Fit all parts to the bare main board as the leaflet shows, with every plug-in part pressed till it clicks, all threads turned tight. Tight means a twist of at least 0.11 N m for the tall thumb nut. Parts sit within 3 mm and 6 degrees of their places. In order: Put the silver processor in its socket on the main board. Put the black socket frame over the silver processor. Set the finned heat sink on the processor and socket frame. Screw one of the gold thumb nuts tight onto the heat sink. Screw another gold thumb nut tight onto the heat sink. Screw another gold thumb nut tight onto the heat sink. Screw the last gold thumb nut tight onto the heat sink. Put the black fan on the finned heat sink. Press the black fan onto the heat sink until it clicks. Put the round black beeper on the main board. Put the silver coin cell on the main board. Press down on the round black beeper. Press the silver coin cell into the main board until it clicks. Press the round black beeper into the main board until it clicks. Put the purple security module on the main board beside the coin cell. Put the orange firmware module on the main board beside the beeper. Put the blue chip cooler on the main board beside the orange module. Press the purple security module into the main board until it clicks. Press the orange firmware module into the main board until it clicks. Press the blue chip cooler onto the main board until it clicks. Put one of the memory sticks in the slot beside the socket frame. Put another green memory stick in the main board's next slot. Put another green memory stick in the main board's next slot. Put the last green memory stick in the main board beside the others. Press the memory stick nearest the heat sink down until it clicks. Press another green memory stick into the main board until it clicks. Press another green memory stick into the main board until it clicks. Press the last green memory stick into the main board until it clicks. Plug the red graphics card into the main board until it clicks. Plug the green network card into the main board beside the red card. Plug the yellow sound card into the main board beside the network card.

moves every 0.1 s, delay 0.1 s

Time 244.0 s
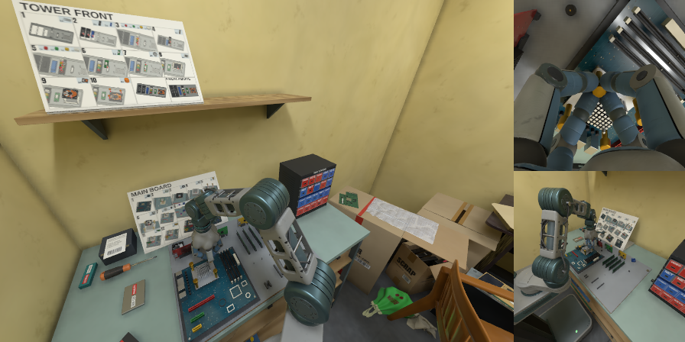C530 R451666365500600500521500402010t500485656i514500657m500514657r485500657e505568330

R500499500500560500500t500525483i459500467m501460468r538500469
R500499500500559500500
R500499500500559500500i459500468
R500499500500547500500e502502500
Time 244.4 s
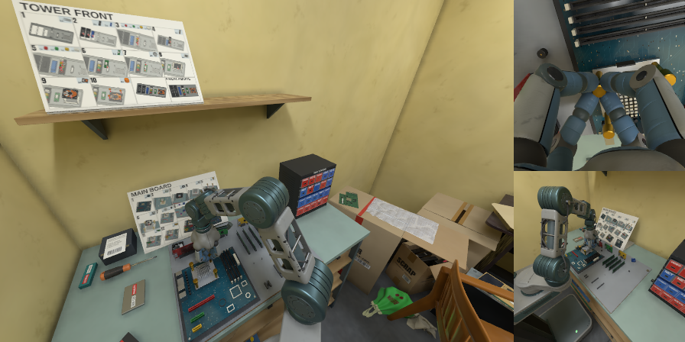C530 R451666365500600500439500421009t500486656i514500657m500514657r486500657e504567331

R500499500501524500500
hold
R500499500500500500500t500523485i462500471m501463471r535500472
Rt500518490i469501479m501469480r529501480
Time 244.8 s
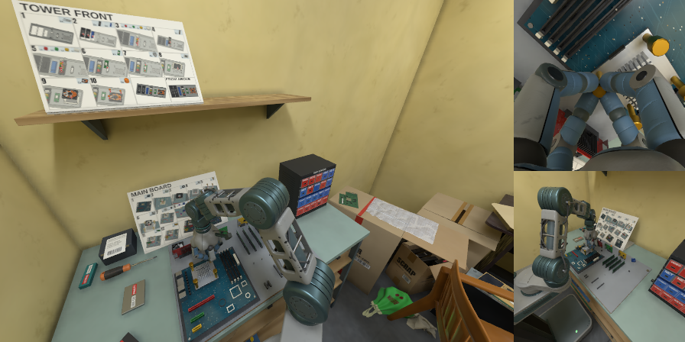C530 R451666365500600500417500445009t500485656i514500657m500514657r486500657e505568330

Rt500517490i469501480m501470480r528501481
R500499500500513500500i469501480m501470480r528501481
R500499500500536500500m501470480
R500499500501553500500t500519488i467501477m501468478r530501478
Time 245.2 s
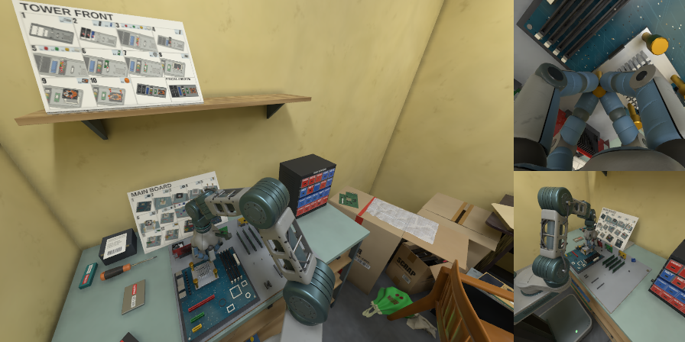C530 R450666365500600500410500457010t500485656i514500657m500514657r485500657e505568331

R500499500501559500500t500521487i464501474m501465475r533501475
R500499500500560500500t500524484i460501469m501461470r537501471
R500499500500559500500t500525484i459501468m501460469r538501469
R500499500500559500500i460501468m501460468r538501469
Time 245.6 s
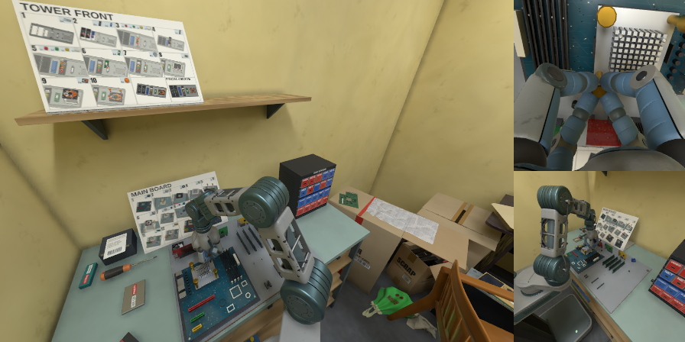C530 R450666365500600500408500539010t500485656i514500657m500514657r486500657e504567330

R500499500500560500500t500520488i465501476m501466476r532501476
R500499500500547500500t500517490i469501479m502470480r528501480
R500499500500524500500i469501479m502470480r528501480
Rt500520488i466501476m502467477r532501477
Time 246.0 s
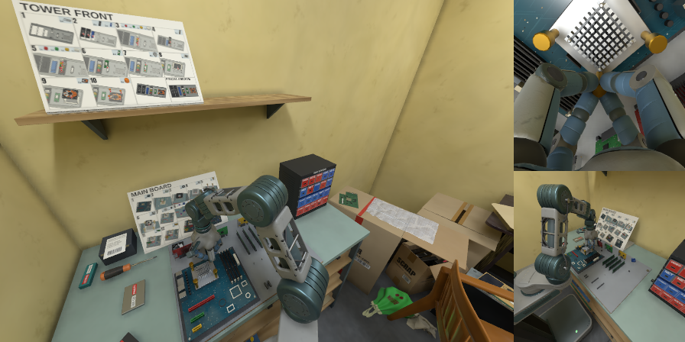C530 R450666365500600500457500590010t500485656i514500657m500514657r485500657e504566330

Rt500523486i462501472m502463473r535501473
Rt500525484i459501468m501460469r538501469
Ri459501468m502460469r538501469
Ri459501468m502460469r538501469
R500498500i459501468m502460469r538501469
Ri459501468m502460469r538501469e502503500
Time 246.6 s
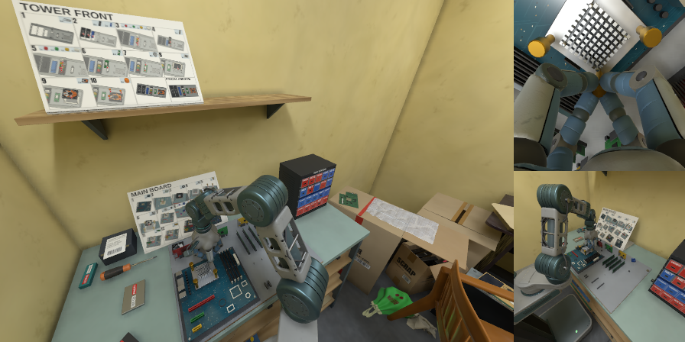C530 R450666365499600500459500591009t500485656i514500657m500514657r486500657e504566330

Ri459501468m502460469r538501469
Ri459501468m502460469r538501469
Ri459501468m502460469r538501469
R500498500500505499500i459501468m502460469r538501469
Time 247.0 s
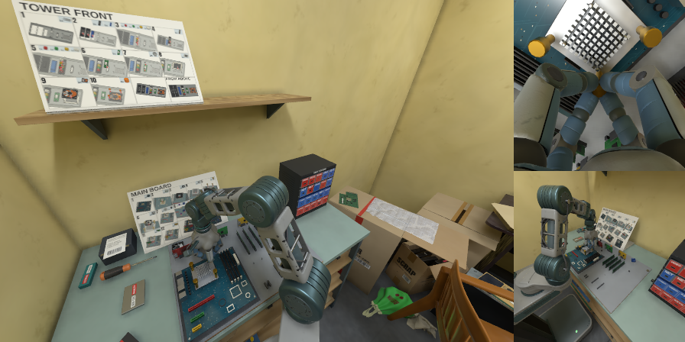C530 R451666365500600500459500591009t500485656i514500657m500514657r486500657e504567330

R500498500500525500500i459501468m502460469r538501469
R500498500500547500500i459501468m502460469r538501469
R500498499500558500500i459501468m502460469r539501469
R500498499500557500500i459501467m502460468r539501468
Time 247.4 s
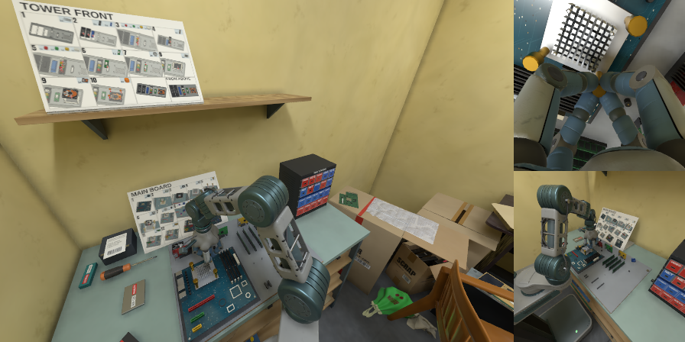C530 R450666365500600500502500600009t500485656i514500657m500514657r486500657e504566330

R500498500500537500500t501524484i459501467m502460468r539501468
Rt501524484i459501467m502460468r539501468
Rt501524484i460501468m502460468r539501468
Rt501524484i460501468m502460468r539501468
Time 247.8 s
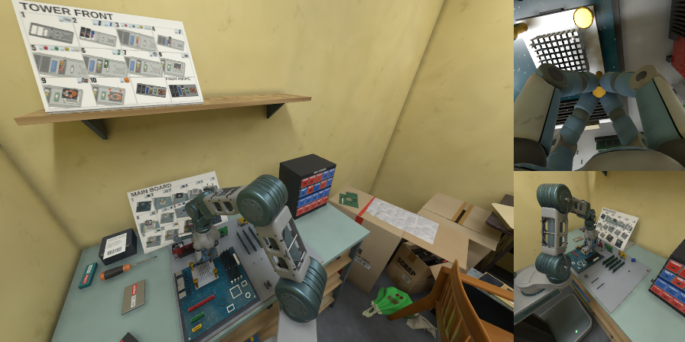C530 R451666365500600500543500590009t500485656i514500657m500514657r486500657e504566330

Rt501524484i459501468m502460468r539501468
Rt501524484i459501468m502460468r539501468
Rt501524484i459501468m502460468r539501468
R500497499i459501468m502460469r539501468
Ri459501468m502460469r539501468
Rt501524484i459501467m502460468r539501468
Rt501524484i459501467m502460468r539501468
Rt501524484i459501467m502460468r539501468
Rt500513493i477501486m501478486r522501486
Rt500499500i500500501m500500501r501500500
Rt500498500i502500500m500502500r498500500
Rt500496500i504500500m500504500r496500500
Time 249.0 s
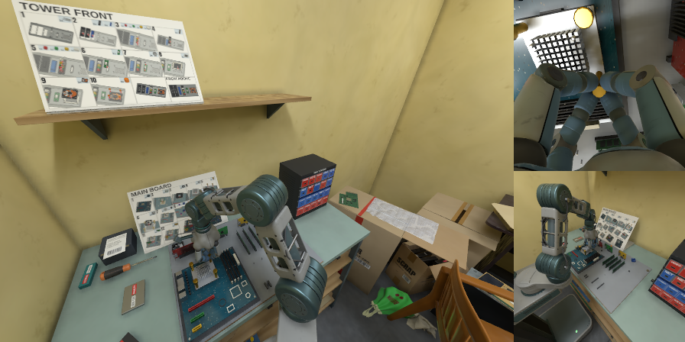C530 R450665365500600500543500590013t500484656i515500658m500516658r484500658e504565330

Ri503500499r497500499
hold
Rt500500499
Rt500501500
